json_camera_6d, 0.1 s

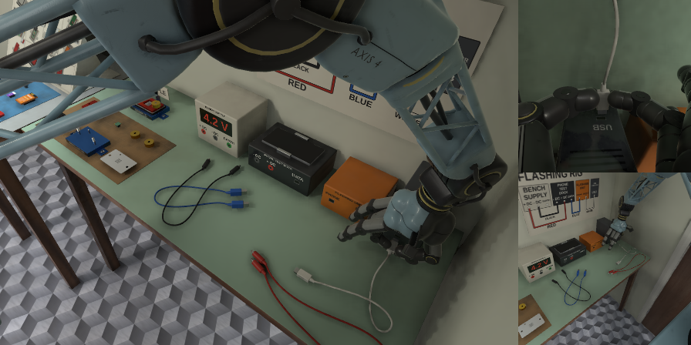R 275 159 767, -12 63 77, -84 -48 25, 8, tips 0 -18 158, 30 96 176, 0 13 161, -30 95 176. Camera 676, 3 -72 -69
{"arm": {"position": [0.275, 0.159, 0.767], "rotation": [-0.525, 0.616, -0.587, -0.842, -0.477, 0.253], "gripper": 0.008, "thumb": [0.000, -0.018, 0.158], "index": [0.030, 0.096, 0.176], "middle": [0.000, 0.013, 0.161], "ring": [-0.030, 0.095, 0.176]}}

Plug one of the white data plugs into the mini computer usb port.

{"arm": {"position": [0.280, 0.154, 0.773], "rotation": [-0.526, 0.616, -0.586, -0.843, -0.471, 0.260], "gripper": 0.000, "thumb": [0.000, -0.010, 0.154], "index": [0.030, 0.095, 0.176], "middle": [0.000, 0.000, 0.153], "ring": [-0.030, 0.095, 0.176]}}
